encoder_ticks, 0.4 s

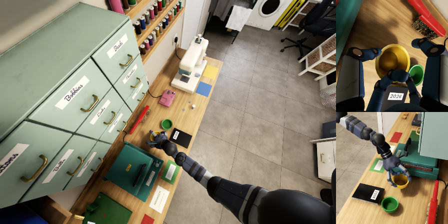R joints 28 -9 90 4 -47 91, 326 -192 85, 47 -30 -83, -55 -84 0, 77, tips 0 -42 146, 66 0 146, 0 51 147, 21 0 94. Torso joints 563. Base. Camera 211 -58 929, 8 -39 -92, -98 -20 0
2364,1947,3068,2096,1515,3088,77,0,-42,146,66,0,146,0,51,147,21,0,94,563,0,0,2048

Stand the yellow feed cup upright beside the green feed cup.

2344,1939,2990,2146,1597,3125,62,0,-36,145,67,0,146,0,43,147,21,0,94,563,0,0,2048
